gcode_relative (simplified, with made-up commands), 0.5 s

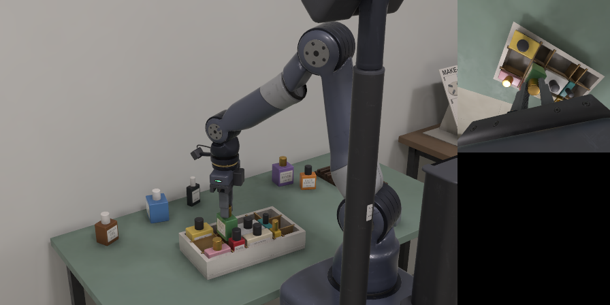R 397 154 136, -1 -1 -100, 65 -76 0, 23. Base. Camera -799 908 899, 77 -49 -39, -55 -84 -2

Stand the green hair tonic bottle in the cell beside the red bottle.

G91 G1 X-0.1 Y-0.5 Z-5.6 A0.0 B0.0 C0.5 S0.0
